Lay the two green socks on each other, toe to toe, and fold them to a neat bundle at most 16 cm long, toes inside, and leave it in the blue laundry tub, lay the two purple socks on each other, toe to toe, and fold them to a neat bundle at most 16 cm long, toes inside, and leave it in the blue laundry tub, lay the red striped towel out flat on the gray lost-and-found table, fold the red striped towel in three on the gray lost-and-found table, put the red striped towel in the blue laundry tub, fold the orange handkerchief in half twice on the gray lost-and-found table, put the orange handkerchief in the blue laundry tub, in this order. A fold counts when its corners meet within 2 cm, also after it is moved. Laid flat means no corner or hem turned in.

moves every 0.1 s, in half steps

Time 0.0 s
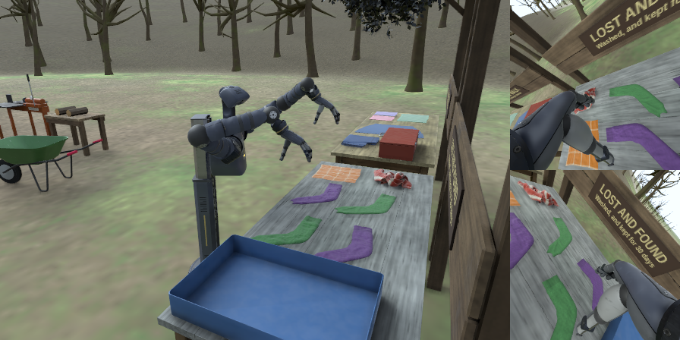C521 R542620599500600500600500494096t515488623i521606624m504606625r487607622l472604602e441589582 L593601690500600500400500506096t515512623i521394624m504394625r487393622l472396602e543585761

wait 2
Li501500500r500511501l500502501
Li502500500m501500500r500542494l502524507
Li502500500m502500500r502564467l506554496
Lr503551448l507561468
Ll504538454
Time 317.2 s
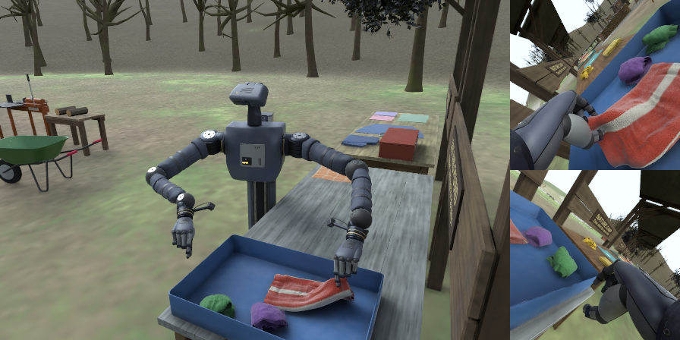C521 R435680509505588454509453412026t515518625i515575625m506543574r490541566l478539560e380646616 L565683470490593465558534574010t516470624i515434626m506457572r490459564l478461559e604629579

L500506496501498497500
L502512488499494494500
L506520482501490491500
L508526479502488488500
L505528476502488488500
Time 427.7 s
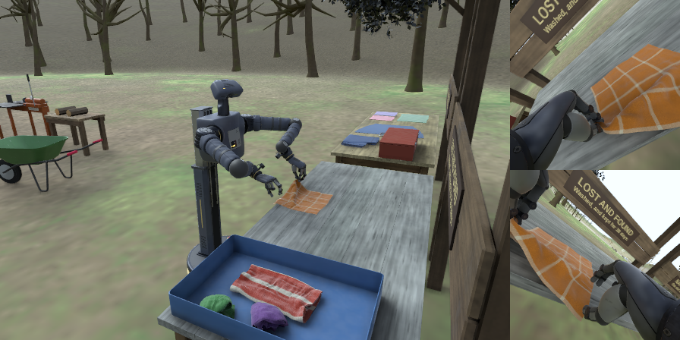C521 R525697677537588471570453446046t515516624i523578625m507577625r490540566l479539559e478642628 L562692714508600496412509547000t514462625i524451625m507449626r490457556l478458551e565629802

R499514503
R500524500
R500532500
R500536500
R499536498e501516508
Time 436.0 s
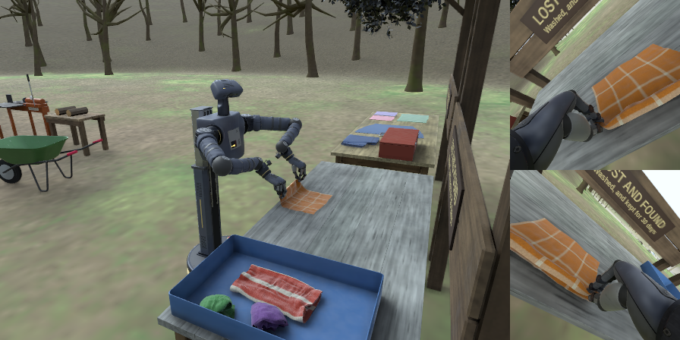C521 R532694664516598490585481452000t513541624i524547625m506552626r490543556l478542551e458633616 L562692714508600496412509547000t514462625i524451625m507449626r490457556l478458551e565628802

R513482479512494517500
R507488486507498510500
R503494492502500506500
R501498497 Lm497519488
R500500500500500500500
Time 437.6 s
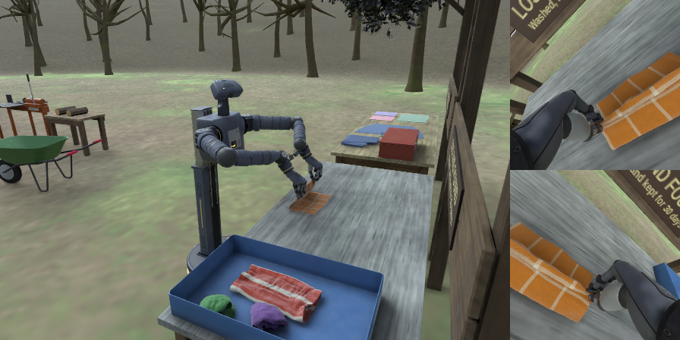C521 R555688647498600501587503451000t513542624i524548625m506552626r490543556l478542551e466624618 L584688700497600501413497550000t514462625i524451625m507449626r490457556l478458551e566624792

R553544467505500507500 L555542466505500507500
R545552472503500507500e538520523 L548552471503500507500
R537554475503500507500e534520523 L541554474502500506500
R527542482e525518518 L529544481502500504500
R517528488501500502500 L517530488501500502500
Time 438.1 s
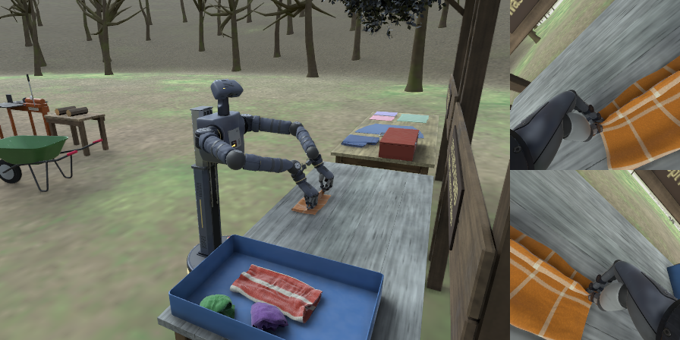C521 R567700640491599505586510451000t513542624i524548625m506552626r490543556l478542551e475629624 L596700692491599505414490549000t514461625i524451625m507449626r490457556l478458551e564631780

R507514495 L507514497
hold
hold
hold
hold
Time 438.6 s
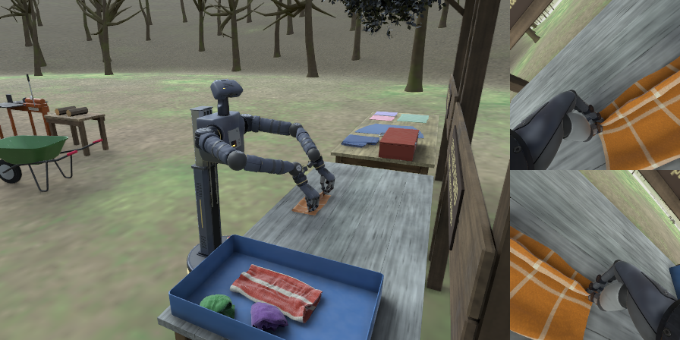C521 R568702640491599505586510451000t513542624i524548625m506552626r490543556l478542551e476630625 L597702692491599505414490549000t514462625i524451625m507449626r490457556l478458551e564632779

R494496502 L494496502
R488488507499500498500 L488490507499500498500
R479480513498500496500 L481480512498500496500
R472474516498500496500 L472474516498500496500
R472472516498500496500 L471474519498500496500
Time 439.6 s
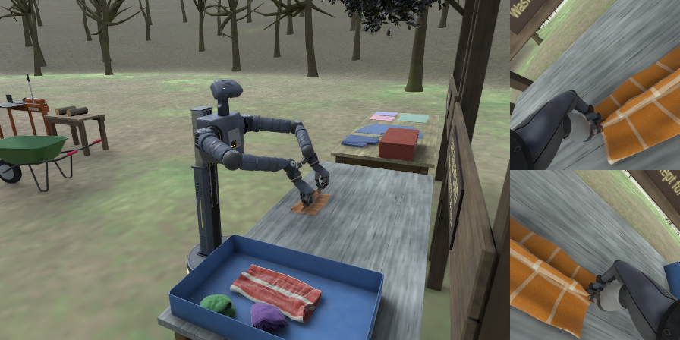C521 R561698644493600504587508451000t513542624i524548625m506552626r490543556l478542551e471629621 L591698696493600504413493550000t514462625i524451625m507449626r490457556l478458551e565629785

R518526490502500506500 L514526492
R510516493 L508516494501500502500
R504508498 L504508498
hold
hold
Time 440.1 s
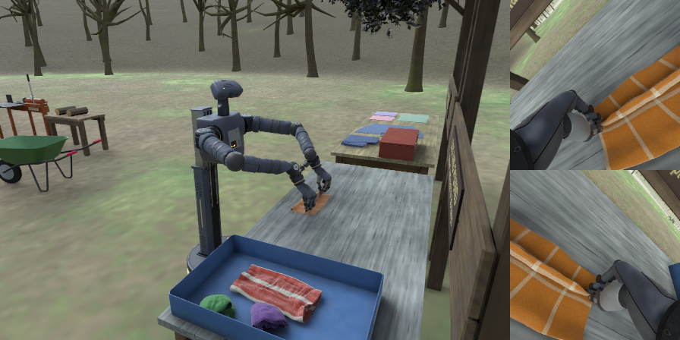C521 R564702642491599505586510451000t513542624i524548625m506552626r490543556l478542551e474631623 L593702695491600505414490549000t514461625i524451625m507449626r490457556l478458551e565631783

R500502500499500498500 L499502503
R500504500498500496500 L499504503499500498500
R498506501498500496500 L498506501498500496500
R500504500498500496500i493482491e497498499 L498506501498500494500t506458477i493519490
R502502499498500496500t505527487i496491495m499488492r500499502l500499501e500498500 L500502500498500494500t504470485i497510495m498510492r500501502l500501501
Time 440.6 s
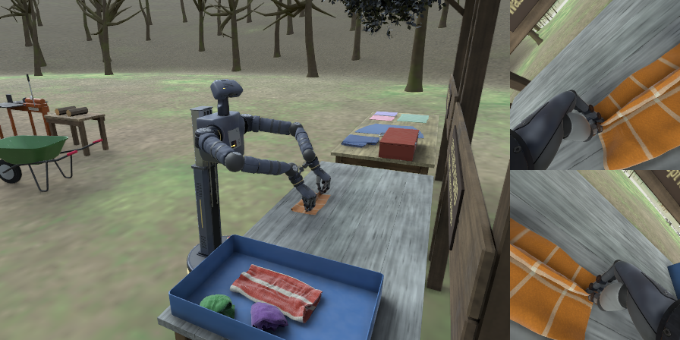C521 R564703642494600503587507451000t513541624i524547625m506552626r490543556l478542551e473631623 L593703695494600503413493550000t514461625i524451625m506449626r490457556l478458551e565632783

R504502498498500496500t503503497i500508500m500505497r500498507l501498505e500500500 L504500498498500496500t502494496i500494500m499494498r501503506l501501503
R504502498498500494500t502485500i500517500m499516499r500498506l501498506e500504500 L506502498498500496500t501513499i499482500m501483500r500502508l501503506
R505500496498500494500t501480501i500518501m498517500e500502500 L506502498498500494500t501518500i499482500m503481501r500501507l501502507
R505500496498500494500t500480502i499517500m498514501r500500502 L506500498496500495500t500519501i499484499
R506502498496500495500t500492500i500508500m499505500r500500502l500500502 L506500498496500495500t500508501i499493500m500495501r500500502
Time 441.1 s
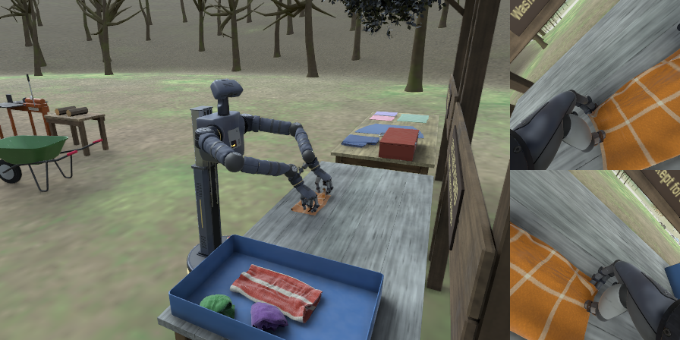C521 R566703641499600501587502450031t515524625i524569625m506570625r490541563l479540557e473632623 L594703694498600501413498550031t515476624i524431625m506430625r490459565l479461559e565632784

R506500498496500495500i500502500r500500502 L506500498498500494500t500501500i499499500r500500501l500500501
R506500498498500494500t500501500i500499500m501499500r500500502l500500502 L505502496498500494500m500501500
R505502496498500494500r500500502 L505502496496500495500i500501500
R506502498498500494500 L503500497496500495500
R506500498l500499501 L504498498498500494500
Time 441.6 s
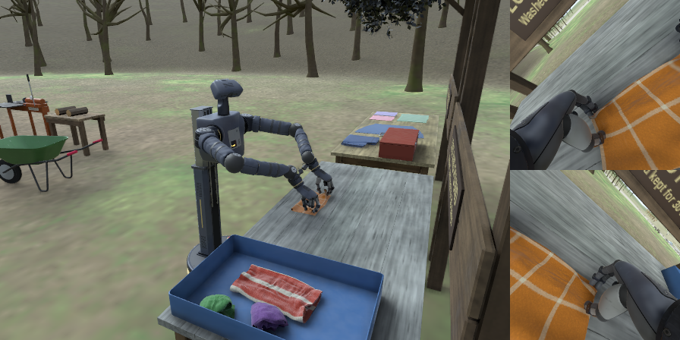C521 R568704640503600498587496450030t515524625i524569625m507570625r490540566l479540559e473633623 L596704693503600498413504550030t515476624i523431625m506431625r490459566l478461559e564634784

R506500498498500496500t500496500i500504500m500504500 L506500498498500496500t500505500i500495500m500495500
R508500494496500495500t500490500i500510500m500510500 L509502496498500494500t500510500i500490500m500490500
R513500490495500493500t500496500i500504500m500503500 L517500493497500493500t500504500i500496500m500496500
R518500486494500492500t500491500i500509500m500508500 L522500491495500493500t500509500i500492500m500492500
R521500482496500491500 L527500491495500493500
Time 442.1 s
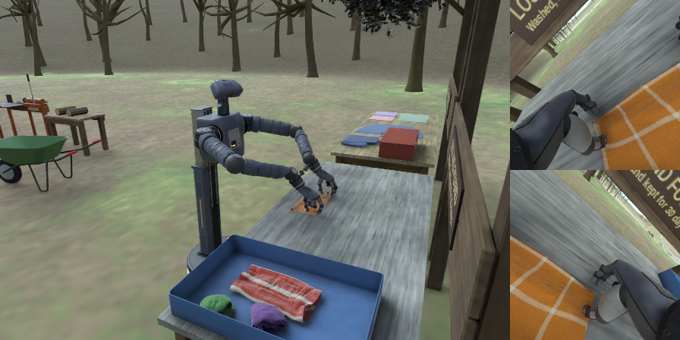C521 R571704637509599495586489451048t515515625i524579625m507578625r490540566l478539560e473634624 L600704691509599495414510549048t515485624i524421625m506421625r490459566l478461559e564635783

R522500480 L527500493498500494500
R520500476 L530498494
R519500474 L530498494
R518498477 L531498496e500492489
R517488480e510488504 L527490497
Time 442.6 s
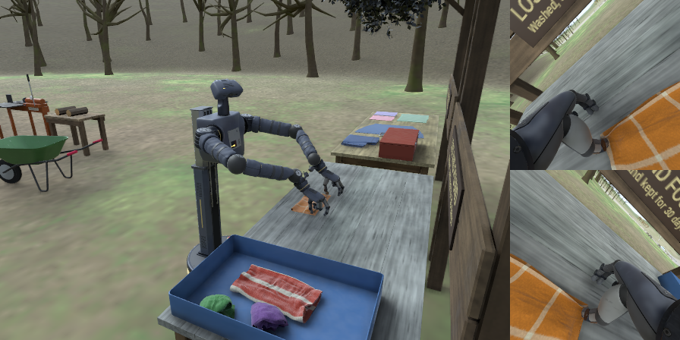C521 R577704631510599495586488451055t515512625i524582625m507582625r490540566l478539560e476635625 L609704690511599494414512549055t515489624i524418625m506418625r490459566l478461559e564635780

R516476482 L522478495
R511466489 L516468496
R504466494 L508466499
R503478497 L504476500
R502492499
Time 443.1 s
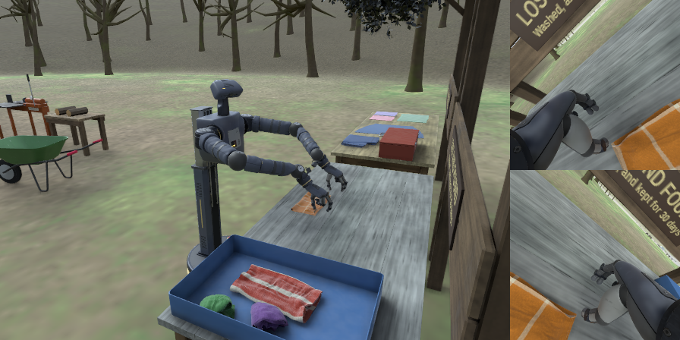C521 R579697629511599494586488451055t515512625i524582625m507582625r490540566l478539560e477631625 L612697689511599494414512549055t515489624i524418625m506418625r490459566l478461559e564631780

R500500500 L500500500
hold
R499500503 L497500499
R492502512 L488502498
R485504521 L478504499
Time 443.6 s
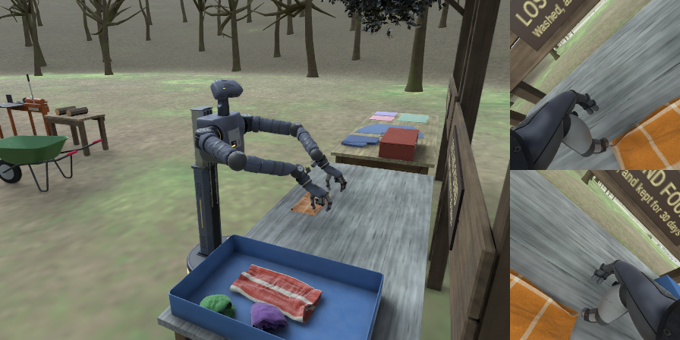C521 R578697630510599494586488451055t515512625i524582625m507582625r490540566l478539560e477631625 L610697689511599494414512549055t515489624i524418625m506418625r490459566l478461559e564631780

R483508527 L473508498
R484514529 L472514497
R492526521 L483526496
R501532508 L496532495
R512524497e513506510 L508524492
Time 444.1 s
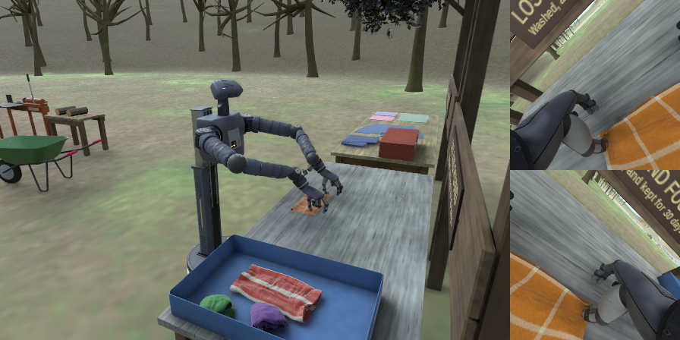C521 R576703635510599494586488451055t515512625i524582625m507582625r490540566l478539560e476634625 L606703687511599494414512549055t515489624i524418625m506418625r490459566l478461559e564635779

R517510488 L518510490
R518500486 L523502492e497496484
R518500486 L521500493
R520500485 L523500492
R518500486 L524500494
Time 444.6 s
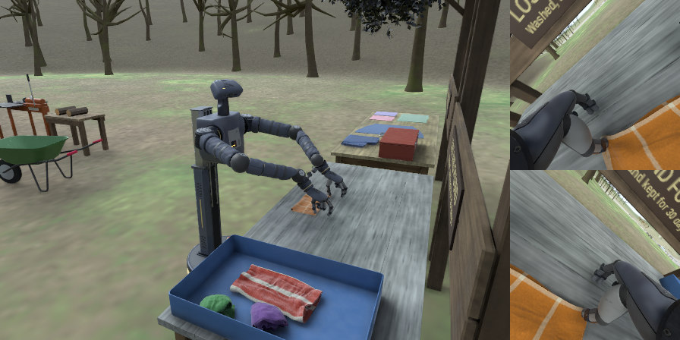C521 R581704631510599494586488451055t515512625i524582625m507582625r490540566l478539560e480634628 L612704685511599494414512549055t515489624i524418625m506418625r490459566l478461559e563635775

R515486489 L519486494
R511472491 L512470497
R506464493 L508464499
R503468497 L504468500
R501482497 L502482499
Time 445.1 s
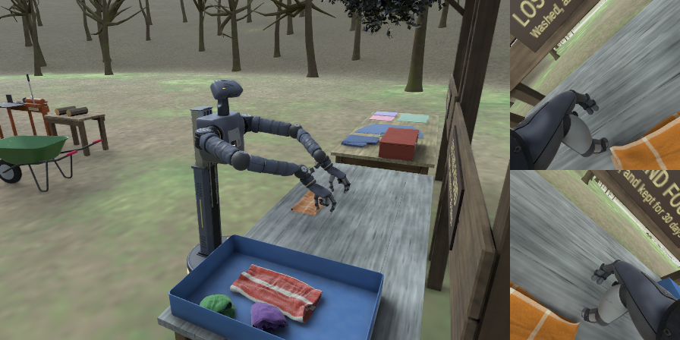C521 R584697629511599494586488451055t515512625i524582625m507582625r490540566l478539560e481632628 L615697685511599494414512549055t515489624i524418625m506418625r490459566l478461559e563633774

hold
R500500500
hold
R499500503
R497500514
R496502526
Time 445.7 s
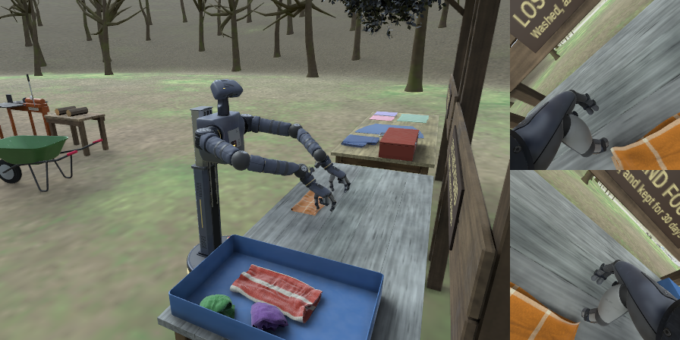C521 R584697630510599494586488451055t515512625i524582625m507582625r490540566l478539560e481632628 L615697684511599494414512549055t515489624i524418625m506418625r490459566l478461559e563632774

R495504539
R493506544e506494504
R493514535e507502506
R497522523e505512507
R499530509
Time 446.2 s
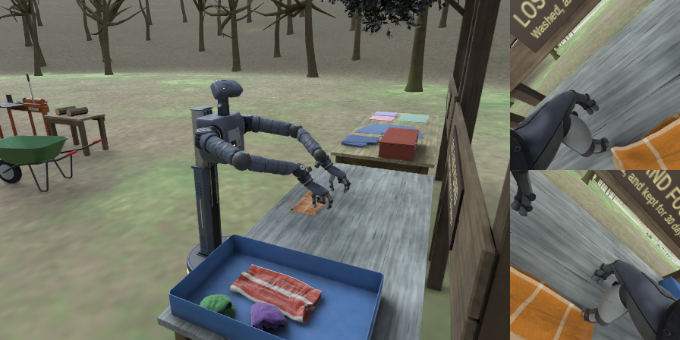C521 R582700640511599494586488451055t515512625i524582625m507582625r490540566l478539560e482633629 L615697685511599494414512549055t515489624i524418625m506418625r490459566l478461559e563632774

R503528497
R506516489
R506506484
R504502483
R499502483
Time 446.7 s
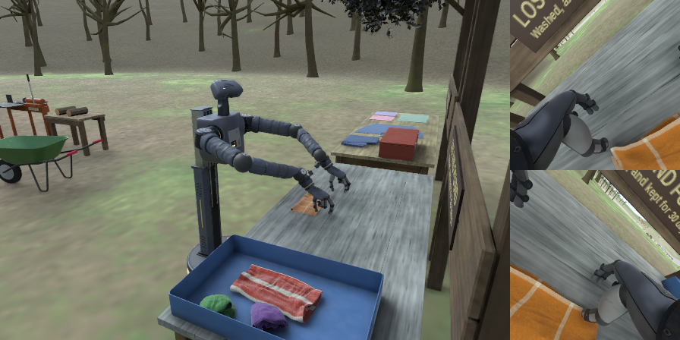C521 R583704637510599494586488451055t515512625i524582625m507582625r490540566l478539560e483635631 L615697684511599494414512549055t515489624i524418625m506418625r490459566l478461559e563632774

R497500484
R495500483
R493500483
R494500485
R494500485
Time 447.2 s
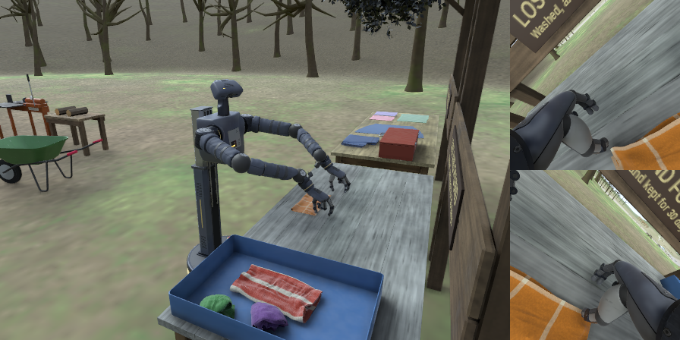C521 R582704632511599494586488451055t515512625i524582625m507582625r490540566l478539560e481635629 L615697684511599494414512549055t515489624i524418625m506418625r490459566l478461559e563632774

R494500485
R496500486
R498500490
R497500493
R498496494
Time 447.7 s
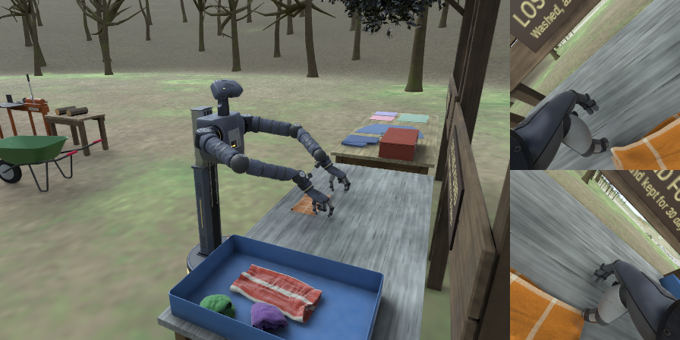C521 R581704629511599494586488451055t515512625i524582625m507582625r490540566l478539560e479635628 L615697684511599494414512549055t515489624i524418625m506418625r490459566l478461559e563632774

R500482496e498484496
R503468492
R503464492
R501470493
R502482495
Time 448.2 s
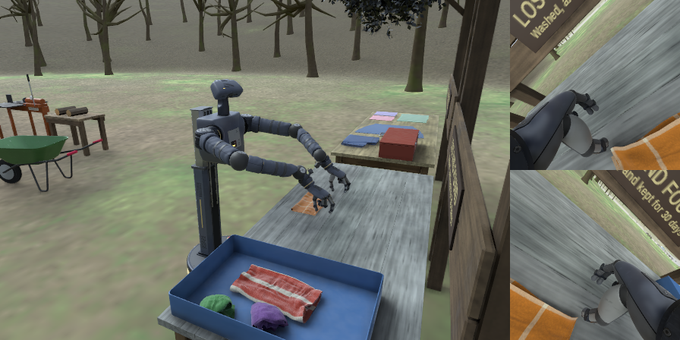C521 R582698628511599494586488451055t515512625i524582625m507582625r490540566l478539560e479631627 L615697685511599494414512549055t515489624i524418625m506418625r490459566l478461559e563632774

R501494497
hold
hold
R488490498 L496498500500506500500t500503500i500496500m500496500
R473476494 L490498498500512500500t500512500i500488500m500488500
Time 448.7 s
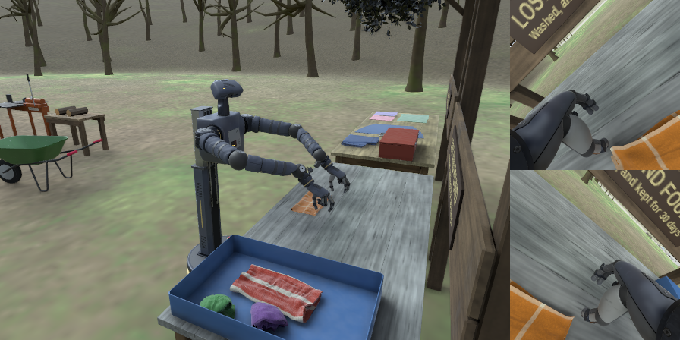C521 R580695626510599494586488451055t515512625i524582625m507582625r490540566l478539560e478630626 L614697684510599494415512552059t515490624i524416625m506416625r490459566l478461559e563632775

R453458487 L483498496501520502500t500518501i500480500m500480500
R436442484e440462460 L476498495501528502500t500520499i500481499m500480500e504490516
R427434481 L473498494501532502500
R425432482t500502500 L472498495501534502500i500496499
R420440486502498499500i500498500m500498500 L471500493501534502500
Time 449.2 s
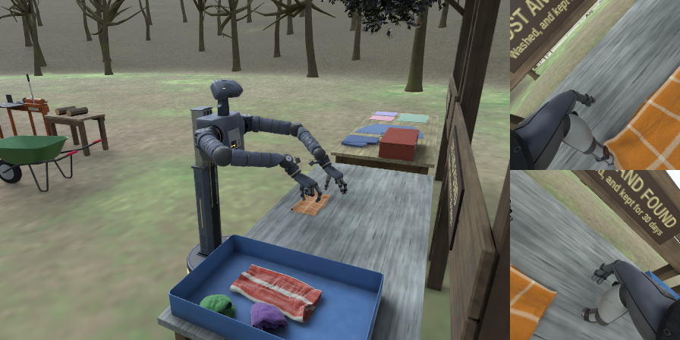C521 R562679622511599494586487451054t515512625i524582625m507582625r490540566l478539560e461622616 L607696682507599492433510574096t515512623i524395624m507394626r490459566l478461559e564631778

R413450496506498499500 L471498493503534501500
R406466505512498497500e403484476 L471498493503534501500e502500504
R401478514516496496500e394490482 L471498493501534502500e502498504
R398484522517496495500e389500489 L471500493501536502500
R397488524519496494500e384502497 L471498493503536501500
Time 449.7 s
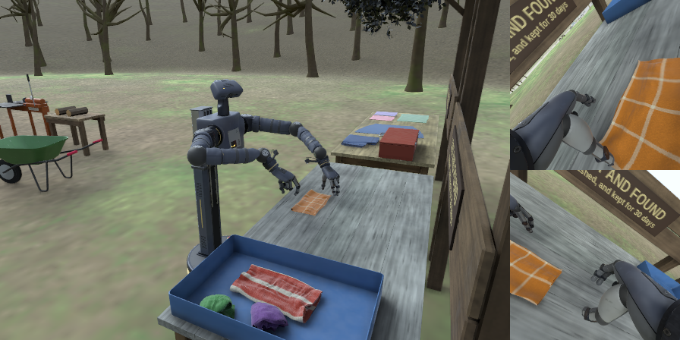C521 R536671625516598506587489452052t515513625i524580625m507580625r490540566l478539560e433619610 L599696680504600492461508592096t515512623i524395625m507394626r490459566l478461559e564631780

R401490523519496494500 L471498493503534501500
R411490521517496495500 L471498493503534501500
R433492516514496496500 L471498493503536501500
R456496510508496499500 L471498493503536501500
R480500504504498500500 L473502494503536501500
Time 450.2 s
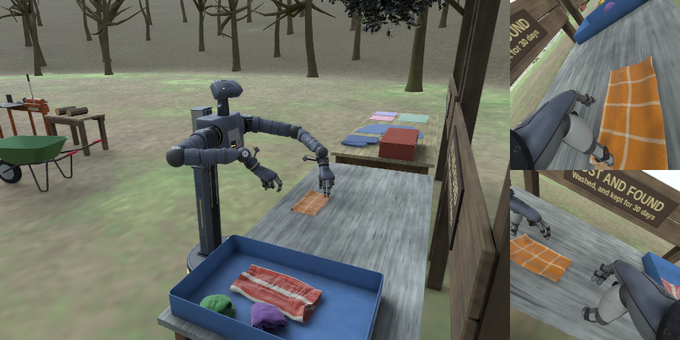C521 R517669630520596518588491453052t515513625i524580625m507580625r490540566l478539560e408620612 L591695678501600494493506600096t515512623i524395625m507394626r490459566l478461559e564634778

R494500502 L473500494503534501500
L471500493504534498500
L470498491504534498500
L473498492503534501500
L475500493503532501500
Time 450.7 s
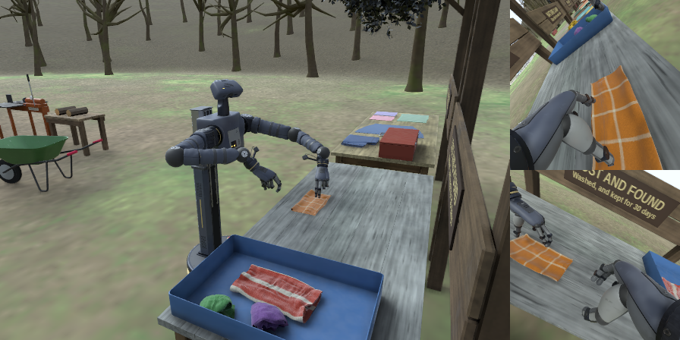C521 R517669630519596519588491453052t515513625i524580625m507580625r490540566l478539560e407620613 L583695676499600497525503597096t515512623i524395625m507394626r490459566l478461559e562638773

L481500497502522499500e497498482
L488498498500514500500e499492492
L495498498500508500500e498496494
hold
hold
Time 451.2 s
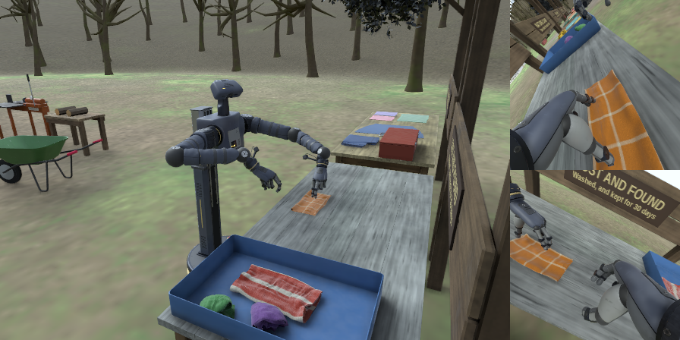C521 R517669630519596519588491453052t515513625i524580625m507580625r490540566l478539560e407620613 L581695676499600498535502594096t515512623i524395625m507394626r490459566l478461559e561637770

hold
L500510500
L502522499
L503534497
L503538497
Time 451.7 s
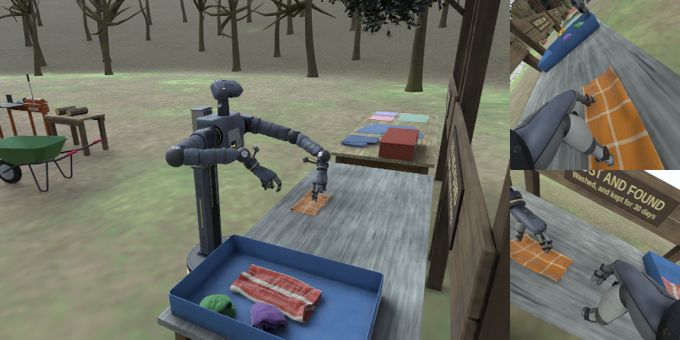C521 R517669630519596519588491453052t515513625i524580625m507580625r490540566l478539560e407620613 L582701675499600498535502594096t515512623i524395625m507394626r490459566l478461559e560640768

L501534497
L499526498
L500518500
L501512502
L501504502500494500500
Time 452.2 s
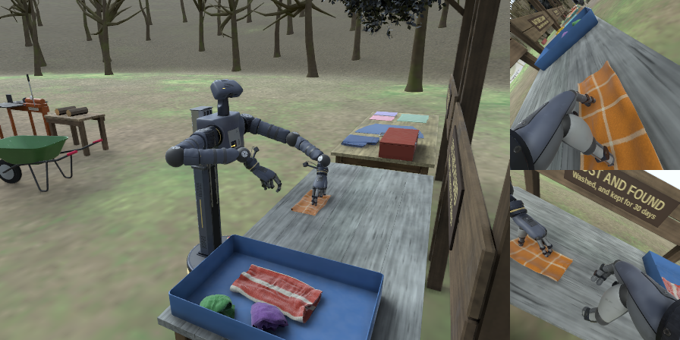C521 R517669630519596519588491453052t515513625i524580625m507580625r490540566l478539560e407620613 L581706675499600498534502594096t515512623i524395625m507394625r490459566l478461559e559644766

L499502503500486500500
L498504505500478500500
L497504508500470500500
L493502509500466500500e514480538
L489502511500464500500m499501500e515470535
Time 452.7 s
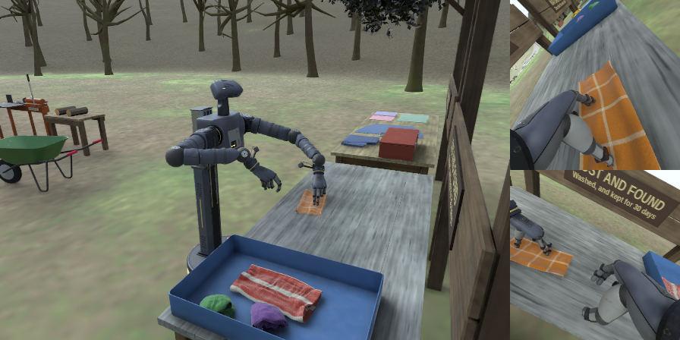C521 R517669630519596519588491453052t515513625i524580625m507580625r490540566l478539560e407620613 L580706676500600498510502600096t514513623i524395625m507393625r490459566l478461559e561641773

L489502511500462500500
L488504512500462500500
L488504512500462500500t502499501m500501500
L485502511500462500500
L483504512500462500500m500502500
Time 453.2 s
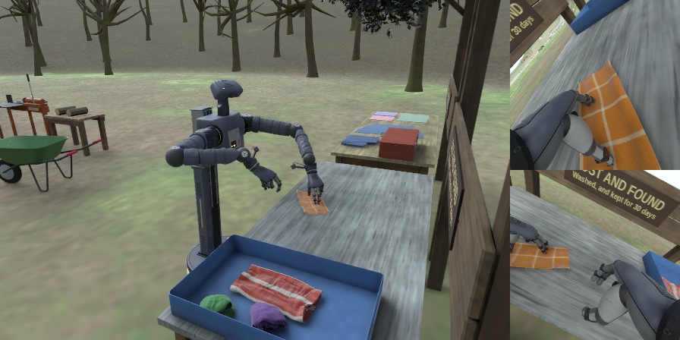C521 R517669630519596519588491453052t515513625i524580625m507580625r490540566l478539560e407620613 L577706679501600498474502597096t515512623i524395625m506393625r490459566l478461559e564633779

L482504514500462500500
L482504514500462500500
L481504512500462500500t502499500
L481502512500462500500
L479502513500462500500m500500501
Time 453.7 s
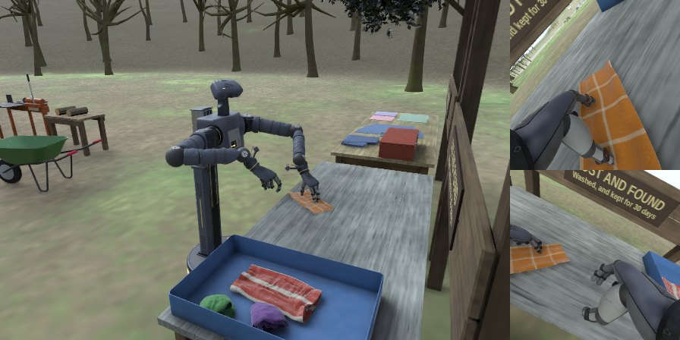C521 R517669630519596519588491453052t515513625i524580625m507580625r490540566l478539560e407620613 L572706683501600498442502582096t515511623i524395625m506394625r490459566l478461559e564635781

L479502513500462500500t502500500
L478502514500462500500
L477504516500462500500m500501500e496510484
L476504515500462500500
L474504515502462499500t500499500
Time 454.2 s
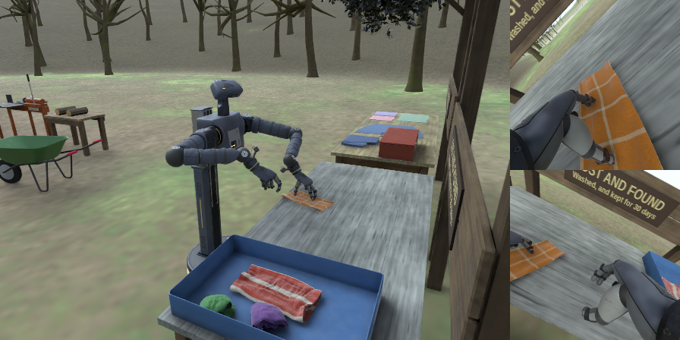C521 R517669630519596519588491453052t515513625i524580625m507580625r490540566l478539560e407620613 L565706686502600498417503556096t516511623i524395625m506394625r490459566l478461559e563639779

L474504515502462499500t501498500
L473502514500464500500t501497501
L475502513500466500500
L481504510502474499500t501498500
L486504508502484499500
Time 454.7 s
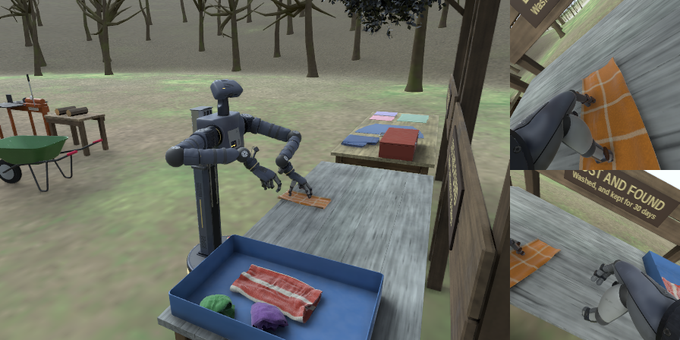C521 R517669630519596519588491453052t515513625i524580625m507580625r490540566l478539560e407620613 L559706690502600498405503530096t516507623i524395625m506394625r490459566l478461559e561643774

L493504505502492499500
hold
hold
hold
hold
Lt500501500
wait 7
L498492501
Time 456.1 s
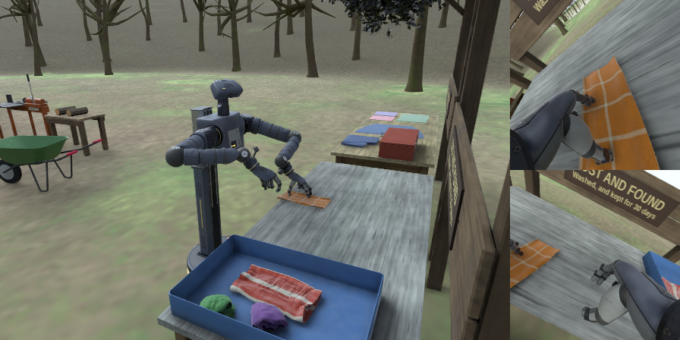C521 R517669630519596519588491453052t515513625i524580625m507580625r490540566l478539560e407620613 L559706690502600499404502528096t516507623i524395625m506394625r490459566l478461559e560644773

L498480501e503486497
L500472500t500502501e506478498
R501500502 L498472501t499493502i500505501m500504500
R502504510499500498500 L497482503497500499500t499483501i500513501m500512500
R504510520498500496500 L495492509495502498500t500487500m500512500
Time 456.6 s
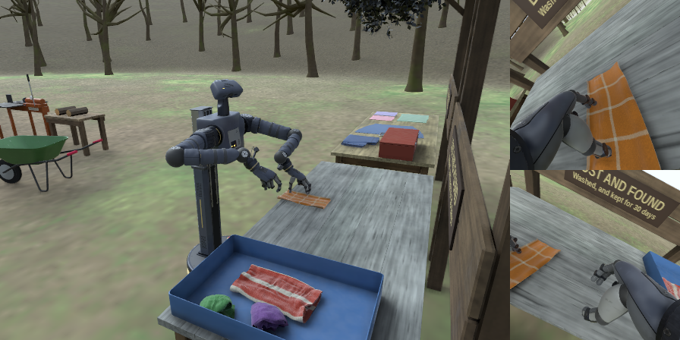C521 R517670631520596519588490453052t515513625i524580625m507580625r490540566l478539560e408620613 L558700690503600498404504528079t515497625i523405627m506402625r490459566l478461559e561640773

R509516537499500492500 L491498515491506495500t500491500m500512500
R513522551498500490500 L488498518489508494500t500495500i500507499m500512500
R514528559497498488500 L485496521486508493500t500492500i500510500m500512500
R515530561497498488500 L483494522483508492500t500495500i500510500m500505500
R515528561497498488500 L483496522483510492500t500496500i500504500m500505500
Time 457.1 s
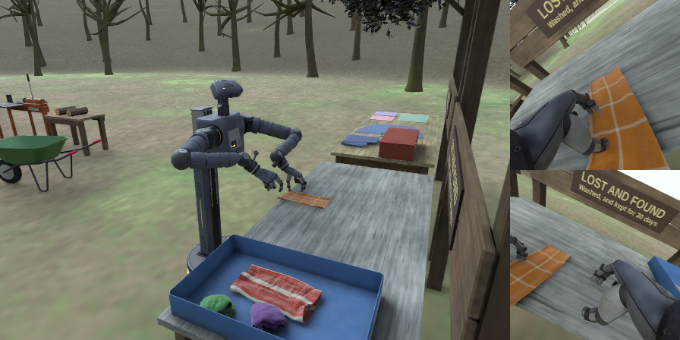C521 R521676646530594517587481454052t515513625i524580625m507580625r490540566l478539560e414623611 L555699695509598485407514534055t515488625i524418626m506417625r490459566l478461559e563642782

R515528561497500488500 L483498522484510494500m500502500
R514530564499500487500e550526496 L483496522484508494500t500489499i500504500m500507499r500500499l500499499
R514528564499498487500e554528499 L484496524485508491500t500498500i500502500m500502500r500501500l501500500
R515526561497498488500e555536501 L484496524485510491500t500502500m500499500
R515528561497500488500e559546505 L483498522483510492500m500498500r500500501
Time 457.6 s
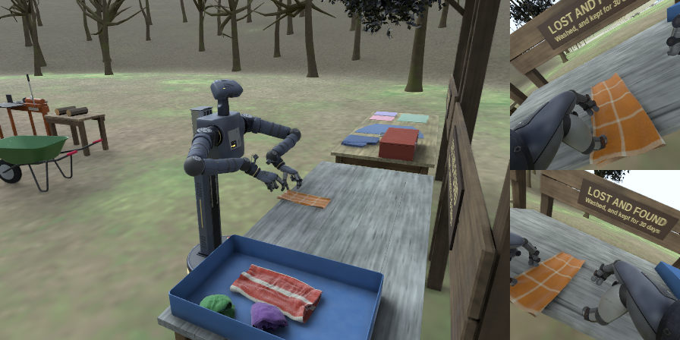C521 R526684663540590515585470456052t515513625i524580625m507580625r490540566l478539560e428631610 L550698701515594469412527540049t515485625i524420626m506420625r490460566l479461559e562644793

R516530563499500487500e560548509 L483498522483508492500
R516530563499498487500e561550515 L483496522483508492500
R515530561497498488500e561552520 L483496522483510492500
R515528561497500488500e558556523 L485498521486510493500
R514526559497500488500e553556527 L487498521486508493500
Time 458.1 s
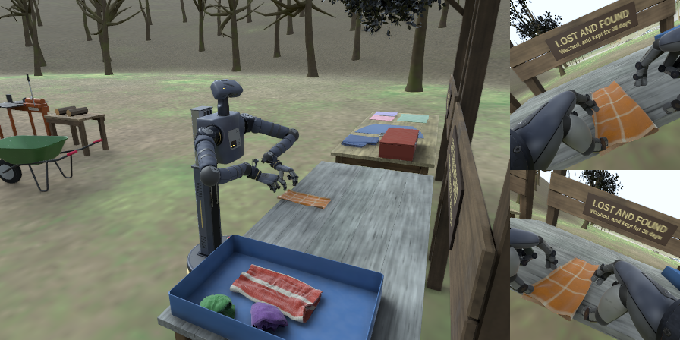C521 R530692680550585514581460457052t515513625i524580625m507580625r490540566l478539560e444645615 L546696706519587454418539542051t515487625i524420626m506420625r490460566l479461559e561647804

R512526554497498488500e545550529 L487498521486508493500
R508520540499498492500 L489498515489506494500
R505512528500500496500 L493500509492504497500
R504506514 L495498504
R502502504499500498500
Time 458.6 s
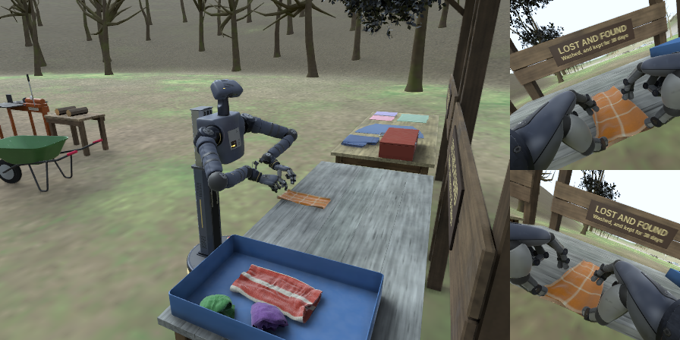C521 R532696689555583513579455458052t515513625i524580625m507580625r490540566l478539560e452655620 L544696709520582447422546542051t515487625i524420626m506420625r490460566l479461559e559648811

hold
hold
R499508498 L499508498
R499516498 L499518498
R499526498 L498528501e498510494
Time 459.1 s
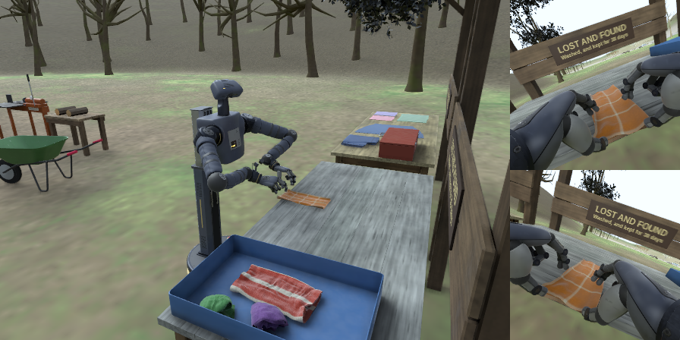C521 R532698688555582513578454458052t515513625i524580625m507580625r490540566l478539560e452656621 L544698709520583447421546542051t515487625i524420626m506420625r490460566l479461559e558650810

R499534498 L498534501e498512494
R498536501 L500536500e494516496
R498536501 L500534500e494516496
R501530497 L502530499
R507524495 L505524496
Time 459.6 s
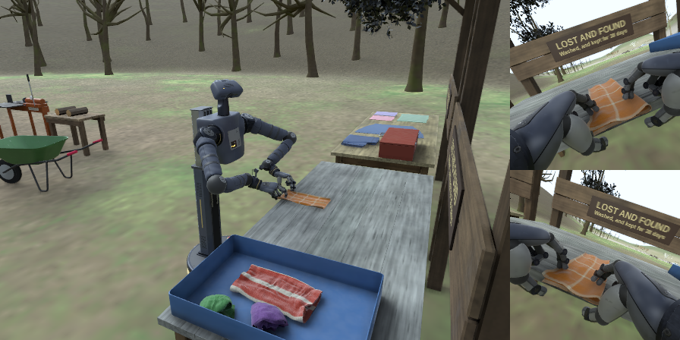C521 R532707688555582513579454458052t515513625i524580625m507580625r490540566l478539560e450660622 L544707709520583447421546542051t515487625i524420626m506420625r490460566l479461559e557653809

R512512493 L510514493
R516504491 L516504491
R514500492e510490498 L517498493
R510498493t500504500i500496500m500495500 L511498495t500495500i500504500m500504500
R506494498i500495500 L506496498t500494500i500505500m500505500
